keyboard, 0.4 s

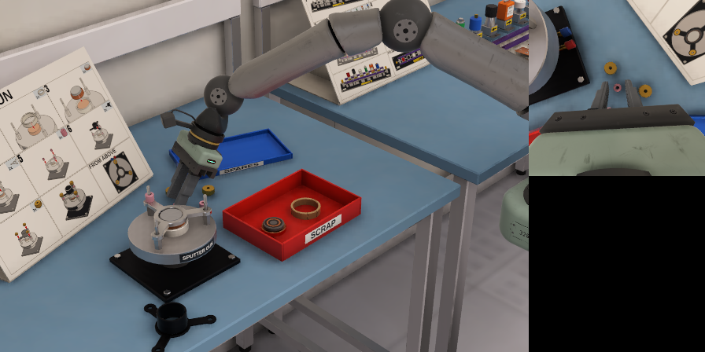R -187 920 1466, -44 87 -23, -47 0 88, 29. Base. Camera 1810, -1 51 86, 100 2 0

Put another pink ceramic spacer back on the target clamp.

> f13 w1
